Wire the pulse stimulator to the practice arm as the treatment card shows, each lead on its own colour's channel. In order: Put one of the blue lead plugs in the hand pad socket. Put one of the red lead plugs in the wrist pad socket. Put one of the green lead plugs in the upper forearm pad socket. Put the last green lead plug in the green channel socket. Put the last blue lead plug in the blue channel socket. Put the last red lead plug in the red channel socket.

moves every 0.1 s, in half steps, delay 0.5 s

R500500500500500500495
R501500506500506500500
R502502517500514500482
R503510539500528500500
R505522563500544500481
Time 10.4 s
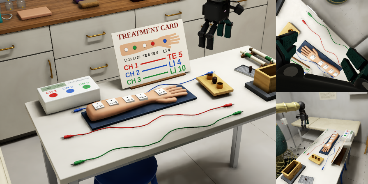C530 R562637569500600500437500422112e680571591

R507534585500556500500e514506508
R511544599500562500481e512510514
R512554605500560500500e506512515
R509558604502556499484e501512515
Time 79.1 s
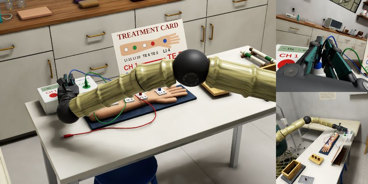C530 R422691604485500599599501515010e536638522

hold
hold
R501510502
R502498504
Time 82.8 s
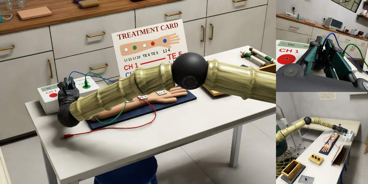C530 R422694604485500599599500515010e535640522

hold
hold
hold
hold
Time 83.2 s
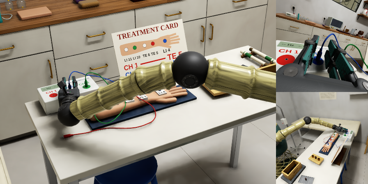C530 R422694605485500599599500515027e535639522

R501498490492500498500
R503498480480500497503e511464512
R508494464463502495500e520438521
R512494448449504494507e529424528
R518492429440510494500e527432533
R523494417438520495504e523456533
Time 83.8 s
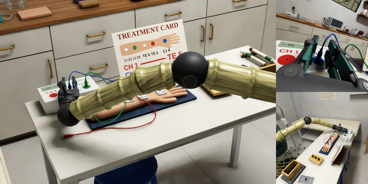C530 R422694604485503599599500515027e536638522

R530498413443534499500e508488527
R534502413446546502500
R536506419451554506500
R532508425453558510500
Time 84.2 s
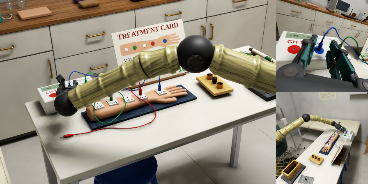C530 R425693592489536592599501511034e541624528

R523508430455560513500
R513508436458560519503
R503510439462560523500
R497510445464560526500
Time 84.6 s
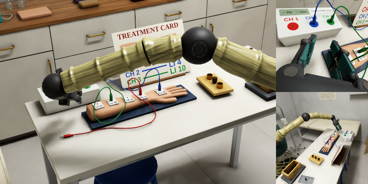C530 R432693574513570570598502480038e541624532

R492516456466560530500
R489522467473560533500
R491532475477556533500e532460562
R491534480481550531500
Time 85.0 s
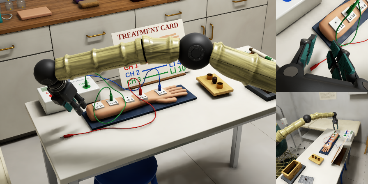C530 R435695559525590536580502440041e540630536

R495528491487538523500
R498518496492524515500
R500512500496512509500
hold
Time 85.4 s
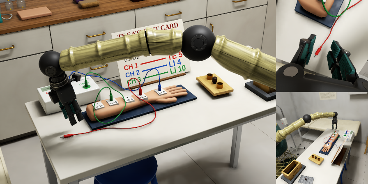C530 R433699551512599508547501412041e545624546

R501500502
hold
hold
hold
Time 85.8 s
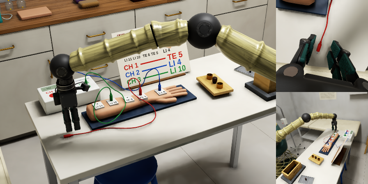C530 R432704549500600500528500404041e549619552

R498500496
R498502496
hold
hold
hold
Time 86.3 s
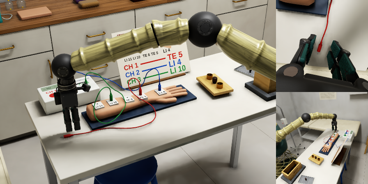C530 R432704550500600500528500404041e549618553

R500510500500500500493
R500522500500500500484
R501536502
R502540504
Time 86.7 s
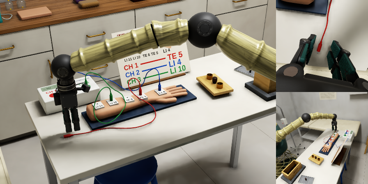C530 R432704549500600500528500404041e549619552

R501536502
R500526500500498500500
R502518499
R502510499
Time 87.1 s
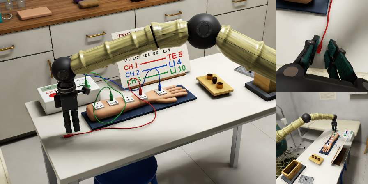C530 R432709550500600500528500404025e548621553

R502506499
R501506502
R501506502500500500490
R501506502500500500490
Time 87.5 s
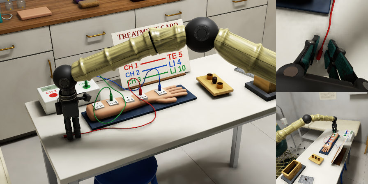C530 R432715550500600500529500404025e547623553

R501506502500500500490
R500506500500500500485
hold
hold
R501504497
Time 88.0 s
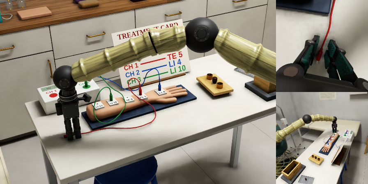C530 R432715550500600500529500404018e547624553

hold
hold
R502496499501498497500
R503486501502494495500
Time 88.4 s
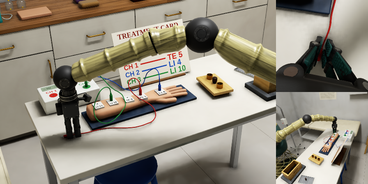C530 R432715550500600500529500404010e547624553

R503466505505484488500
R504450511510474481500
R509446520514464472500
R510450526520458466500
R508452532525454466500
R508454536527454467500
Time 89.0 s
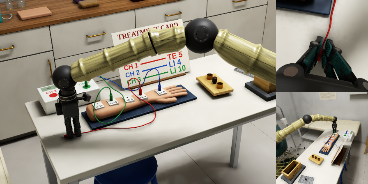C530 R432714551503600501532500405010e546624551

R507456542530454468500
R502458545532454471500
R497462549536454474500
R495462553538454477500
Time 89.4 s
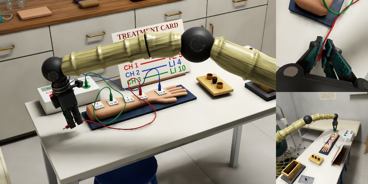C530 R434702556521597516558501418010e540633541

R489464559542452481500
R481464561542452486500e509452488
R472468561543454488500e509462488
R460474560544456489500e508476486
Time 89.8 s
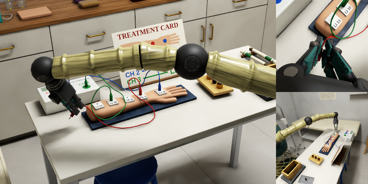C530 R434693565531584545582500443010e537638531

R447480558547456495500e501490481
R438484554547458499500
R427494546547460502500
R423504538546464505500
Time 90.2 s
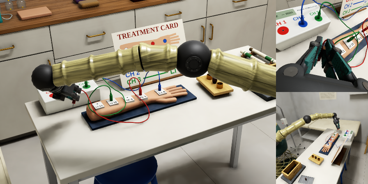C530 R431686578520562576597501474010e538630528

R429518525541470505500
R444524515535476506500
R465520503525484504500
R482516496515492503500
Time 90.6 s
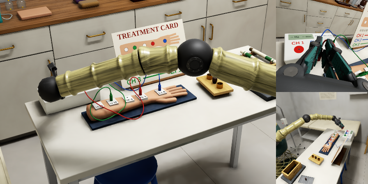C530 R419682590496532595600501504010e537634524

hold
hold
hold
hold
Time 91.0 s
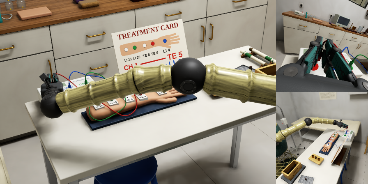C530 R406686596477505597597500523010e533649522

hold
hold
R501500502
R503500505
